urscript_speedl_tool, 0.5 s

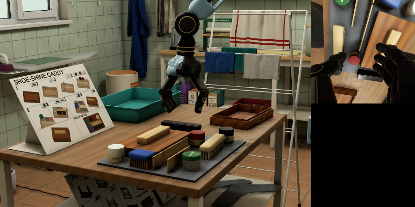R 85 373 1617, -6 100 2, -95 -6 30, 69, tips 0 -53 176, 30 39 178, 0 39 178, -30 39 178. Base. Camera 1408, 0 22 98, 100 2 0

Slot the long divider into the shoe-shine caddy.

speedl(in_tool([0.146, 0.022, 0.122, -0.02, -0.03, 0.38]), a=5)
rq_move(208)
set_thumb([0.000, 0.034, 0.000])
set_index([0.000, -0.034, 0.000])
set_middle([0.000, -0.034, 0.000])
set_ring([0.000, -0.034, 0.000])
set_base([0.000, 0.000, 0.000])
